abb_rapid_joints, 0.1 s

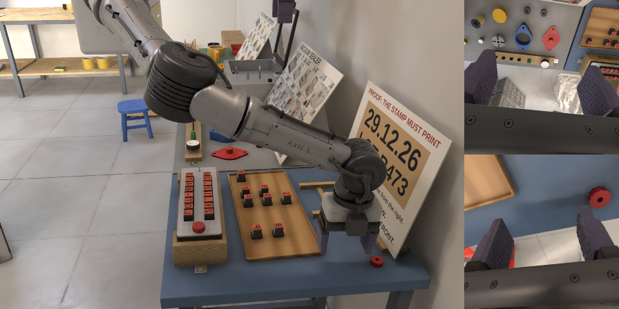R joints 56 62 -78 60 86 -67 -91, 504 -597 55, -1 1 -100, 100 -2 -1, 74. L joints 97 8 -82 97 98 -98 90, 445 -63 392, 0 0 -100, 0 -100 0, 94. Torso joints 329. Base. Camera 274 -1141 546, 3 88 -48, 100 -3 0
T_ROB_R: MoveAbsJ [55.9,62.4,-77.9,60.5,85.8,-66.8,-91.4], vmax, fine, tool0;
T_ROB_R: g_MoveTo 74.5;
T_ROB_L: MoveAbsJ [96.9,8.4,-82.0,97.1,97.9,-98.0,89.7], vmax, fine, tool0;
T_ROB_L: g_MoveTo 94.0;
Set_torso [328.7];
Set_base [0.0,0.0,0.0];

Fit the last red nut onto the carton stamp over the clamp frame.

T_ROB_R: MoveAbsJ [57.7,54.4,-77.1,47.1,85.5,-67.5,-101.2], vmax, fine, tool0;
